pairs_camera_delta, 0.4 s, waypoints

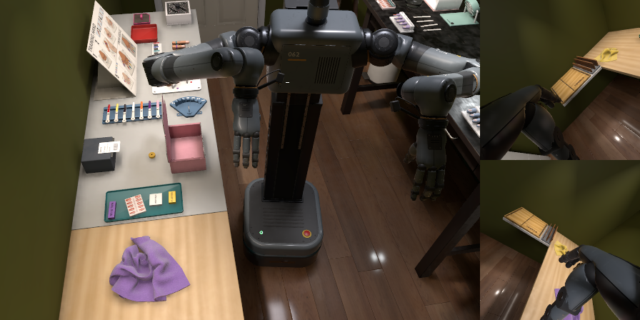R 28 -36 1071, -1 65 76, -3 76 -65, 96, tips 17 -13 122, 29 106 123, 6 107 125, -18 107 121. L 447 44 1028, -1 65 76, 3 -76 65, 96, tips 17 13 122, 29 -106 123, 6 -107 125, -18 -107 121. Base. Camera 1218, 1 -65 -76

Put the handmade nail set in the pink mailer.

R: position x=+0 y=-1 z=+0 rotation rx=-0.1 ry=+0.0 rz=+0.0 | L: position x=+0 y=-2 z=+1 rotation rx=-0.1 ry=+0.0 rz=+0.0 | base forward=+74 left=+0 turn_left=+0.0
